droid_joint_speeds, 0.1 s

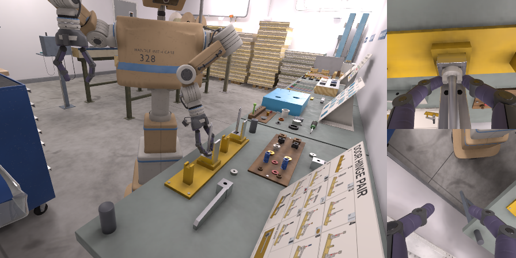R joints 142 36 -124 111 -75 37 74, 357 -292 1146, 0 0 -100, 12 99 0, 50, tips 0 -33 146, 0 33 147. L joints 98 -5 -129 88 -69 -9 138, 434 170 894, 31 30 -90, -70 72 0, 24, tips 0 22 145, 0 -19 146. Torso joints 563. Base. Camera 1115 -48 1311, -89 20 -42, 18 98 8

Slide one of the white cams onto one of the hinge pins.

[0.00, 0.00, 0.00, 0.00, 0.00, 0.00, 0.00, 0.61, 0.000, 0.000, 0.000, 0.000, 0.000, 0.000, 0.00, 0.00, 0.00, 0.00, 0.00, 0.00, 0.00, 0.92, 0.000, 0.030, 0.005, 0.000, -0.040, 0.010, 0.000, 0.000, 0.000, 0.00]
